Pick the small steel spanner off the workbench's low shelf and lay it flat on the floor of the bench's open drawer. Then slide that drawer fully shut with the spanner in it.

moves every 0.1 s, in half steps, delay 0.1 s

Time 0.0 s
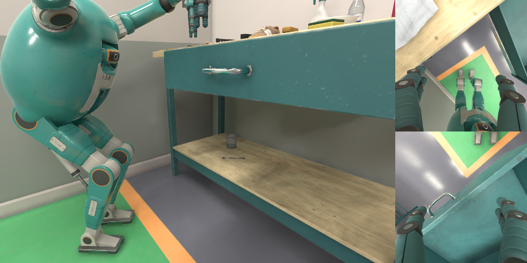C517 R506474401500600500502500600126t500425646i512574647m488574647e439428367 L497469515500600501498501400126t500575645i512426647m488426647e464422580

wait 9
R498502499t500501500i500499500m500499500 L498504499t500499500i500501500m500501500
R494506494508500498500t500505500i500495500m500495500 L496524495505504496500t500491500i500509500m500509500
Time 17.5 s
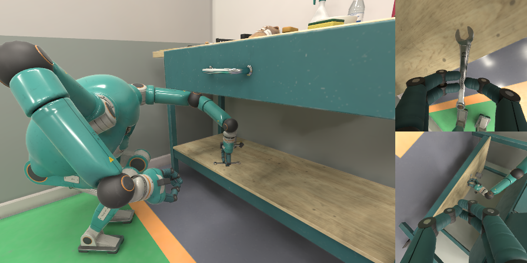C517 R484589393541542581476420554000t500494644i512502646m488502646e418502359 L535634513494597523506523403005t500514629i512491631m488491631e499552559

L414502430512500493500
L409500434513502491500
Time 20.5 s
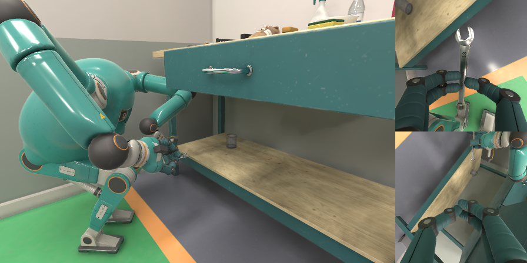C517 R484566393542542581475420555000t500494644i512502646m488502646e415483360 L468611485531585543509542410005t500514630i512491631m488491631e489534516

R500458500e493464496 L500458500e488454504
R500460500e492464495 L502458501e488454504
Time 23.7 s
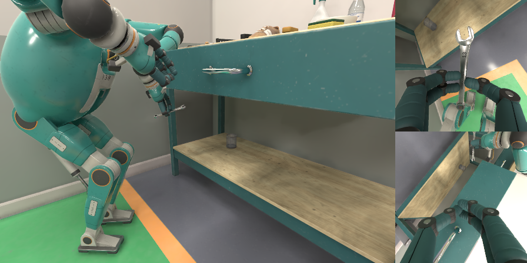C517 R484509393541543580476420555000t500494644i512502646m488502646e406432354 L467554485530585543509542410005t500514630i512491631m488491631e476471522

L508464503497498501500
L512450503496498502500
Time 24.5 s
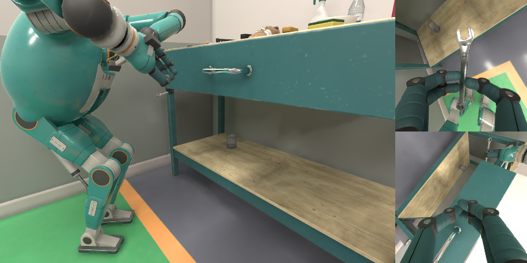C517 R484509393541543580476420555000t500494644i512502646m488502646e406432354 L473528486526588539510538408005t500514630i512491631m488491631e479453530

L525394495492496505500e494436532
L531396489491494506500e488430523
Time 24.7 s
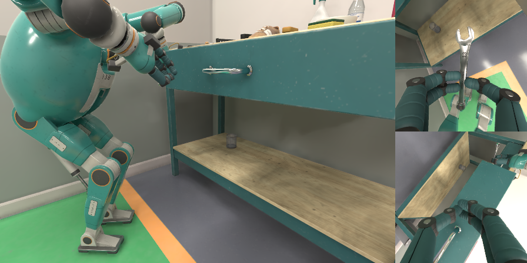C517 R484509393541543580476420555000t500494644i512502646m488502646e406432354 L476516486524590537511535407005t500514630i512491631m488491631e478444533

L535398482491494506500e481426514
L542400472490496505500e482442505
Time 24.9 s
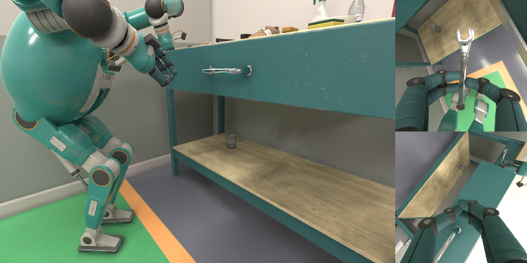C517 R484509393541543580476420555000t500494644i512502646m488502646e406432354 L479505484521591534512532406005t500514630i512491631m488491631e477437536

L546408465487496506500e487462499
L555422455485496509500e491480485
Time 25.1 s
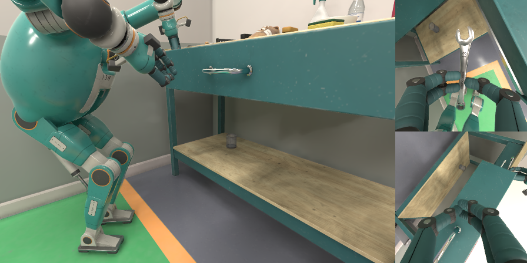C517 R484509393541543580476420555000t500494644i512502646m488502646e406432354 L484495481519593531513529405005t500514630i512491631m488491631e475430536

L563434443484498511500e492490469
L568452435485498509500
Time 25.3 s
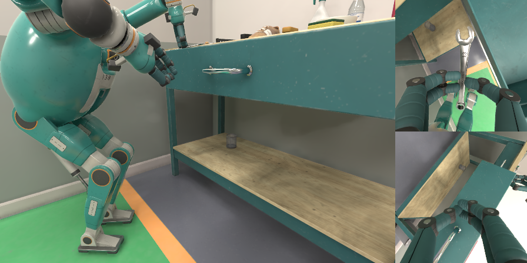C517 R484509393541543580476420555000t500494644i512502646m488502646e405432354 L490487475515596526513524404005t500514630i512491631m488491631e474428535

L572464430483496508500
L572484432482496510500
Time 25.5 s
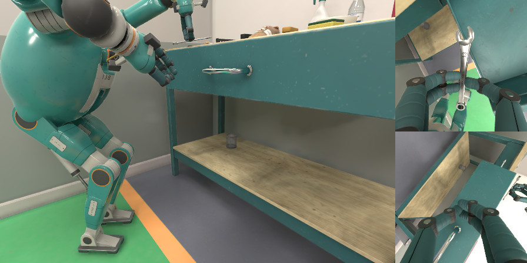C517 R484509393541543580476420555000t500494644i512502646m488502646e405432354 L497482468511597520513519403005t500514630i512491631m488491631e473428530

L571498434480496509500
L566520438481496504500
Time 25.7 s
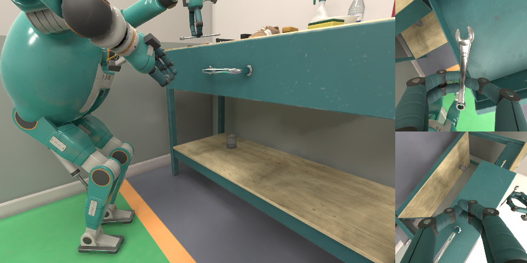C517 R484509393541543580476420555000t500494644i512502646m488502646e406432354 L505481460506599513514512402005t500514630i512491631m488491631e472430522

L559540445482496503500
L546558458484498502500
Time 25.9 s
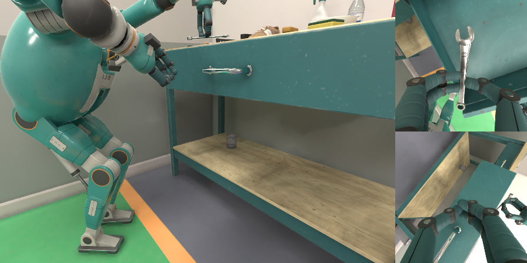C517 R484509393541543580476420555000t500494644i512502646m488502646e406432354 L511483453504600507516506401005t500514630i512492631m488491631e470434514

L531568470490500501500
L517572478494500501500
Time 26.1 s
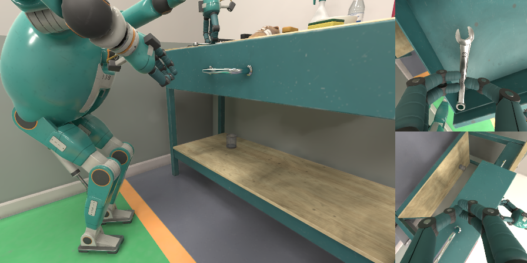C517 R484509393541543580476420555000t500494644i512502646m488502646e406432354 L516490449502600501516501401005t500514630i512492631m488491631e468439507

L506572480
L500566486499500502500
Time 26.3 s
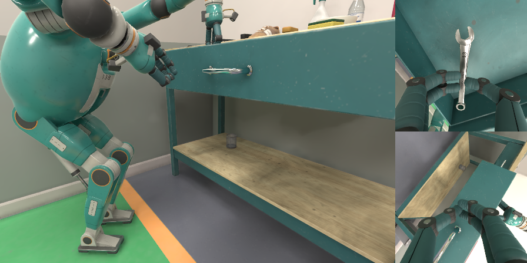C517 R484509393541543580476420555000t500494644i512502646m488502646e406432354 L517497447501600500516500401005t500514630i512491631m488491631e466444503

L500562493
L499556497
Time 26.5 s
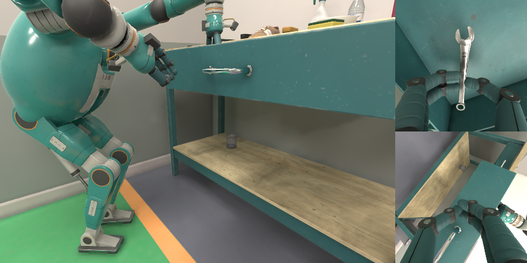C517 R484509393541543580476420555000t500494644i512502646m488502646e406432354 L517504445500600499516499401005t500514630i512492631m488491631e466449501

L498550499
L502544501
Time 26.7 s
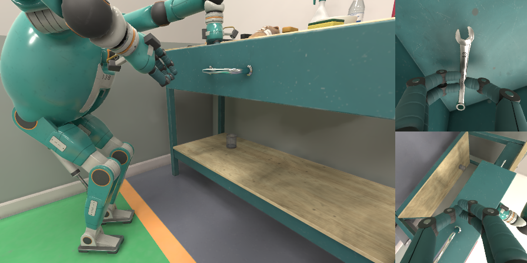C517 R484509393541543580476420555000t500494644i512502646m488502646e406432354 L517510445500600499516499401005t500514630i512491631m488491631e466452501

L502540501
L500536500
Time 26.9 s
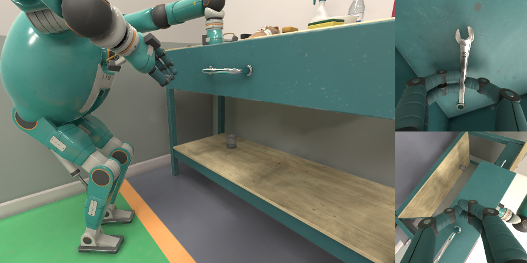C517 R484509393541543580476420555000t500494644i512502646m488502646e406432354 L517514445500600499516499401005t500514630i512492631m488491631e467454502

L500528500
L500522500
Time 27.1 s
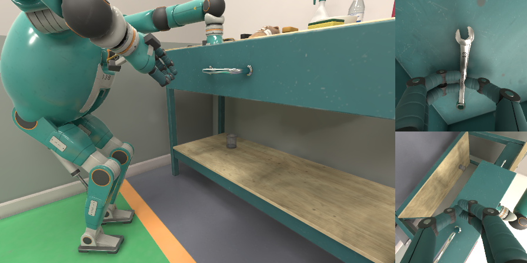C517 R484509393541543580476420555000t500494644i512502646m488502646e406432354 L517519445500600499516499401005t500514630i512491631m488491631e467457502

L500518500
L501510498
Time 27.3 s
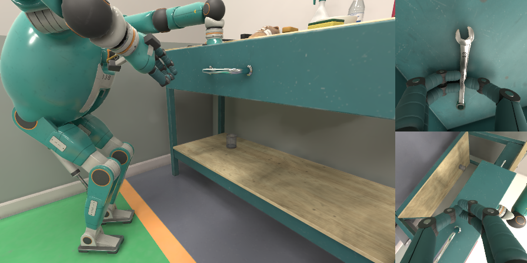C517 R484509393541543580476420555000t500494644i512502646m488502646e406432354 L517521446500600499516499401005t500514630i512492631m488492630e467458502

Lt500492496m500506497
hold
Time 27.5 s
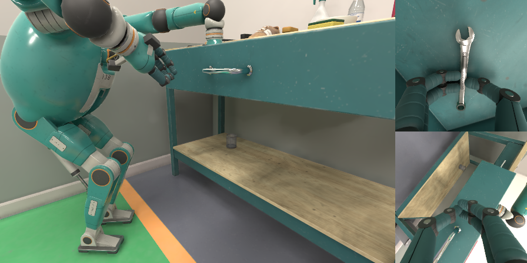C517 R484509393541543580476420555000t500494644i512502646m488502646e406432354 L517521445501600499516499401005t500514630i512492630m488492630e467458502

hold
L500500500
L500496500t500494497i500506497m500505498
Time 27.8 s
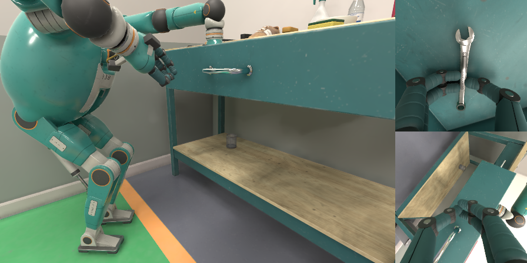C517 R484509393541543580476420555000t500494644i512502646m488502646e406432354 L517521445501600499516499401005t500514630i512492630m488492630e467458501

Lt500498499i500502499m500502499
Lt500501500i500499500m500499500
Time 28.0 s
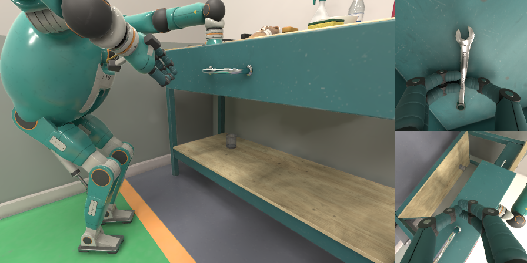C517 R484509393541543580476420555000t500494644i512502646m488502646e406432354 L517521445500600499516499401005t500514630i512492631m488492630e467458502

Lt500502500i500498500m500498500
Lt500504500i500496500m500496500
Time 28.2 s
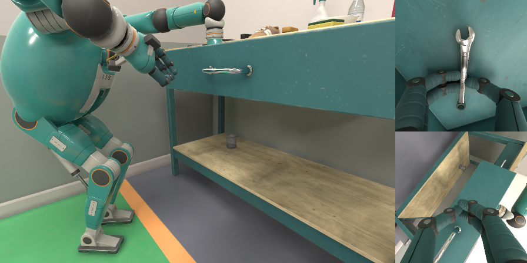C517 R484509393541543580476420555000t500494644i512502646m488502646e406432354 L517521445500600499516499401005t500514630i512492631m488492630e467458502

Lt500507500i500490500m500491500
Lt500512500i500485500m500485500
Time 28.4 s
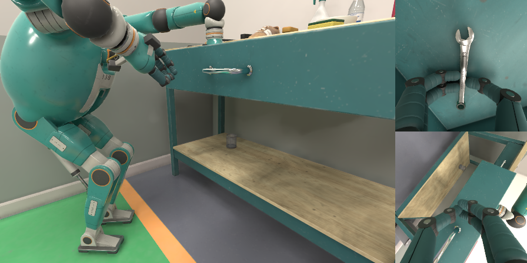C517 R484509393541543580476420555000t500494644i512502646m488502646e406432354 L517521445500600499516499401009t500516630i512490631m488490630e467458502

Lt500509499
Lt500505499
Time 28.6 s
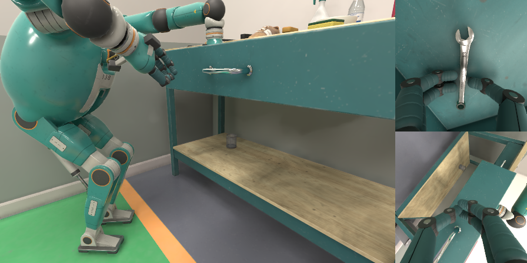C517 R484509393541543580476420555000t500494644i512502646m488502646e406432354 L517521445500600499516499401020t500521630i512483631m488484630e467458502

hold
hold
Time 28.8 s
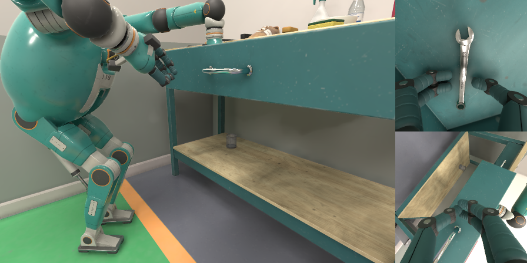C517 R484509393541543580476420555000t500494644i512502646m488502646e406432354 L517521445500600499516499401033t500526630i512476631m488477630e467458502

hold
L500496500
L500486500
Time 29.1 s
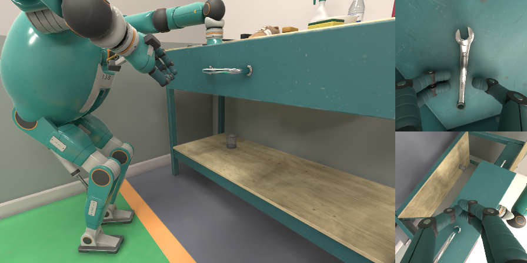C517 R484509393541543580476420555000t500494644i512502646m488502646e406432354 L517521445500600499516499401034t500526629i512475631m488475630e467458502

L497472501
L496460502
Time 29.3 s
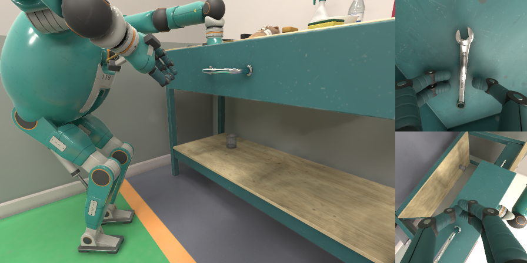C517 R484509393541543580476420555000t500494644i512502646m488502646e406432354 L517519445500600499516499401034t500526629i512475631m488475630e467457502

L498452503
L497442505
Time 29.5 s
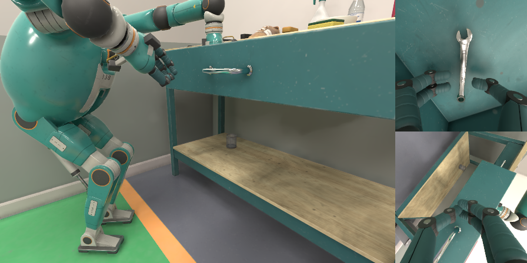C517 R484509393541543580476420555000t500494644i512502646m488502646e406432354 L516515446501600499516499401034t500526629i512475631m488475630e468455503

L493434507502500501500
L492424512503500499500
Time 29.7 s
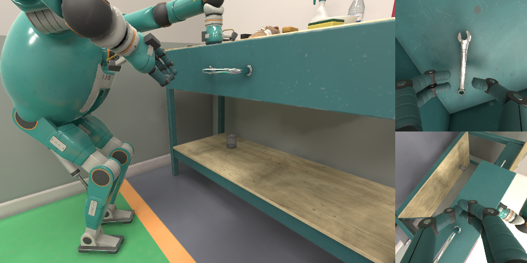C517 R484509393541543580476420555000t500494644i512502646m488502646e406432354 L516509446501600499516499401034t500526629i512475631m488475630e468451504

L486418515504502498500
L479414525507502497500
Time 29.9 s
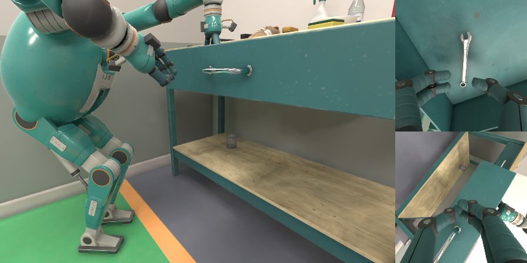C517 R484509393541543580476420555000t500494644i512502646m488502646e406432354 L515501447501600500516500401034t500526629i512475631m488475630e469447506

L469412533509502497500
L460420543513502494500
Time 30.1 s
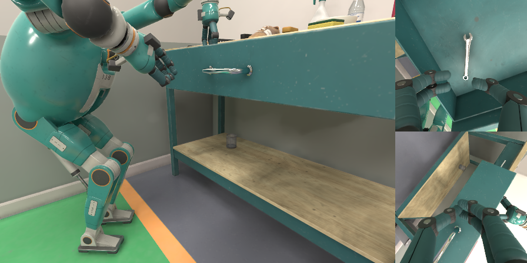C517 R484509393541543580476420555000t500494644i512502646m488502646e406432354 L513492450502600503515502401034t500526629i512475631m488475630e470441509

L452430552514502493500t500503500i500497500m500497500
L449448557516502494500t500509503i500488506m500488506
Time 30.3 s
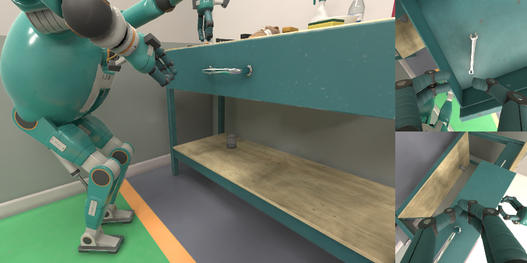C517 R484509393541543580476420555000t500494644i512502646m488502646e406432354 L509483454505600507514506401034t500526629i512475631m488475630e470434515

L452464557515502495500t500513511i500484515m500484515
L459476549512502496500t500526516i500478514m500478514
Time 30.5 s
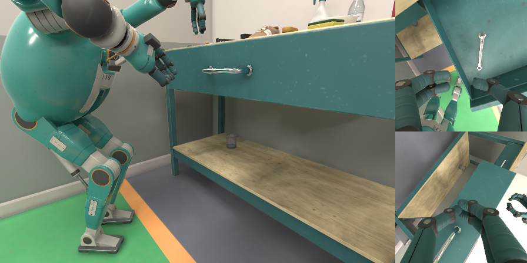C517 R484509393541543580476420555000t500494644i512502646m488502646e406432354 L504477461508599512514511402040t500529630i512472632m488472631e471429522

L465486539509500497500t500525512i500473510m500473510
L479492522507500497500t500529506i500475504m500475504
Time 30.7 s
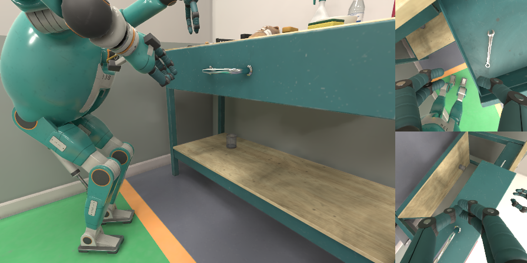C517 R484509393541543580476420555000t500494644i512502646m488502646e406432354 L499474467510598517514515402064t500540639i512459643m488459643e472426528

L493498507t500523502i500476501m500476501
Lt500516500
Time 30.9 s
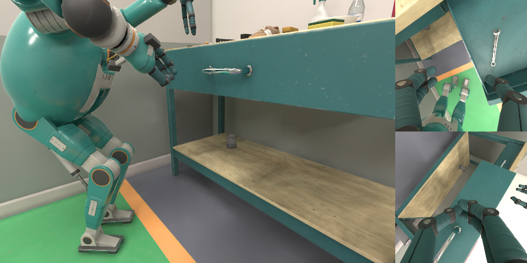C517 R484509393541543580476420555000t500494644i512502646m488502646e406432354 L497473470512597519514517403099t500558646i512442647m488442647e471424530

Lt500508499i500491499m500491499
Lt500504499m500497500
